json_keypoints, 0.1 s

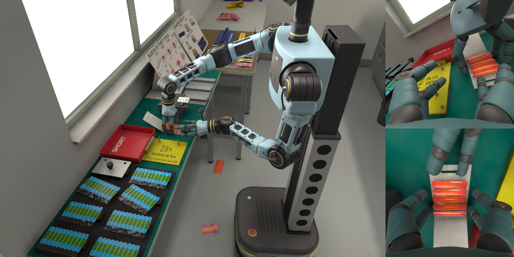R 563 -67 816, -2 0 -100, 11 99 0, 80, tips 18 -48 131, 19 48 131, -19 43 131, -19 -43 132. L 511 11 854, 99 -1 -16, -8 -91 -40, 103, tips 19 88 118, 19 -31 131, -19 -15 131, -19 65 132. Base. Camera 335 1083 1675, 9 -79 -60, -100 -8 -3
{"right": {"points": [565.1, -67.4, 936.4, 557.4, -116.5, 816.3, 568.8, -17.2, 816.6], "thumb": [18.5, -47.9, 131.2], "index": [18.6, 48.3, 131.0], "middle": [-18.6, 43.2, 131.3], "ring": [-18.6, -43.2, 131.6]}, "left": {"points": [392.2, 12.6, 872.8, 505.8, -45.5, 829.1, 515.4, 67.3, 878.2], "thumb": [19.0, 88.2, 118.4], "index": [18.6, -31.3, 131.2], "middle": [-18.6, -14.9, 131.2], "ring": [-18.6, 64.6, 132.3]}, "base": [0.0, 0.0, 0.000]}

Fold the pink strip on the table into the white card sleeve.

{"right": {"points": [565.3, -67.3, 936.4, 557.8, -115.2, 816.3, 568.9, -18.5, 816.5], "thumb": [18.2, -46.5, 131.2], "index": [18.6, 46.8, 131.0], "middle": [-18.6, 47.3, 131.2], "ring": [-18.6, -47.2, 131.4]}, "left": {"points": [392.6, 12.9, 872.0, 506.4, -44.7, 827.7, 515.8, 67.9, 877.8], "thumb": [19.0, 87.4, 118.8], "index": [18.6, -31.2, 131.3], "middle": [-18.6, -14.8, 131.3], "ring": [-18.6, 64.8, 132.2]}, "base": [-0.1, 0.0, 0.000]}
